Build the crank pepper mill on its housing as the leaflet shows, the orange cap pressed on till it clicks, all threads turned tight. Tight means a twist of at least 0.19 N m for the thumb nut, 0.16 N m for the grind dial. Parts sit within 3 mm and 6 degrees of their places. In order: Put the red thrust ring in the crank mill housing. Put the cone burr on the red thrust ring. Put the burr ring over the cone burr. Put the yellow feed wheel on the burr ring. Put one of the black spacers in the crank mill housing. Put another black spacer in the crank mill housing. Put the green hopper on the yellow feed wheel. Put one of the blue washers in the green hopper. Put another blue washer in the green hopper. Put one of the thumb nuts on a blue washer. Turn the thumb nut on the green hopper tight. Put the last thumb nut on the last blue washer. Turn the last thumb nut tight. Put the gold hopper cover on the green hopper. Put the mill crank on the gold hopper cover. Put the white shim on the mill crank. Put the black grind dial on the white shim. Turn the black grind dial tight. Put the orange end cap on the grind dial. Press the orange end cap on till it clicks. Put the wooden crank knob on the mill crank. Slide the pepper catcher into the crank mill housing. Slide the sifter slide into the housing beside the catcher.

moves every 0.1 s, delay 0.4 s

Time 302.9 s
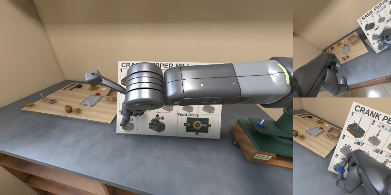C532 R482570320466594502508500600007t518530607i518561608m506544567r490542560l479541555e572522286 L421519293500600500501500400018t517476606i517430608m506456574r490460566l479461559e373528243 E500517

B466458464
B471465469
B478473477
B486482485
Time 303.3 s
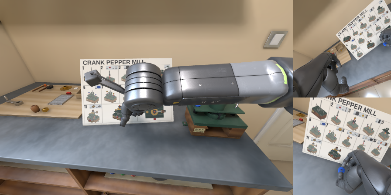C531 R481570320466594503508500600007t518530607i518561608m506544567r490542560l479541555e575522284 L421519293500600500501500400018t517476606i517430608m506456574r490460566l479461559e375529244 E500517

B494492493
hold
hold
hold
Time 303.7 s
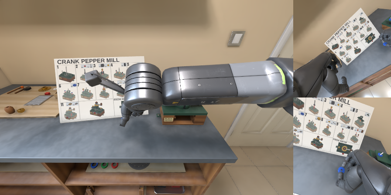C531 R481570321465594503508500600007t518530607i518561608m506544567r490542560l479541555e573522286 L421519293500600500501500400018t517476606i517430608m506456574r490460566l479461559e374529244 E500517

hold
hold
hold
hold
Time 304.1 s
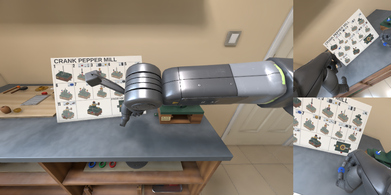C532 R482570320466594502508501600007t518530607i518561608m506544567r490542560l479541555e576522284 L421519293501600500501500400018t517476606i517430608m506456574r490460566l479461559e376529243 E500517

hold
hold
hold
R512490497
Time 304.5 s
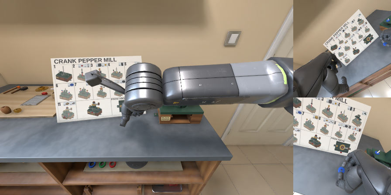C532 R482570320466594503508500600007t518530607i518561608m506544567r490542560l479541555e575522284 L421519293500600500501500400018t517476606i517430608m506456574r490460566l479461559e376529243 E500517

R524481495t498501499
R537470493500499501500
R544466492
R549463492500498501500
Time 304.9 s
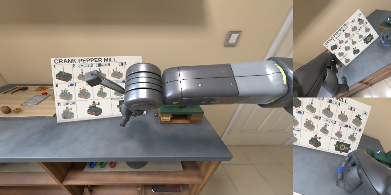C532 R482570320466594502508500600007t518530607i518561608m506544567r490542560l479541555e575522284 L421519293500600500501500400018t517476606i517430608m506456574r490460566l479461559e376529243 E500517

R550464493
R552468497501498501500e542504474
R554474504t500502499e540508474
R554484516500498501500e537516479
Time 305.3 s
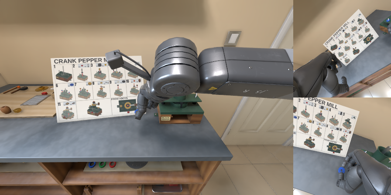C532 R499557318465594502507500600008t517530607i518561608m506544567r490542560l479541555e592520276 L421519293500600500501500400018t517476606i517430608m506456574r490460566l479461559e376529243 E500517

R552493527500498501500e529522487
R549498536500498502500e522522492
R547499540e516519495
R545499542501498501500e510515498
